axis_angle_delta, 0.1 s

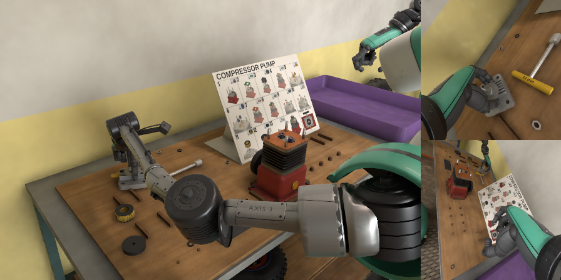R 413 -347 286, 0 0 -100, 65 76 0, 26, tips 16 18 107, 16 76 108, 6 43 74, -10 41 66, -21 39 60. L 725 302 40, 0 0 -100, -90 43 0, 36, tips 15 -20 124, 23 -71 125, 6 -72 125, -10 -42 57, -22 -41 51. Base. Camera -67 670 578, 69 -57 -46, -63 -77 1

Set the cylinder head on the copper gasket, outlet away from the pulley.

right position: -0.1 0.0 0.0; gripper: 2.6; thumb: 0.0 0.0 0.0; index: 0.0 0.0 0.0; middle: 0.0 0.0 0.0; ring: 0.0 0.0 0.0; little: 0.0 0.0 0.0
left position: 0.0 0.0 0.2; rotation: 0.62 -0.78 0.04 0.1; gripper: 2.1; thumb: 0.3 -3.6 -1.2; index: -0.2 2.0 -0.6; middle: 0.0 1.9 -0.7; ring: 0.0 -0.2 -0.1; little: 0.0 -0.1 -0.1
base: 0.0 0.0 0.0
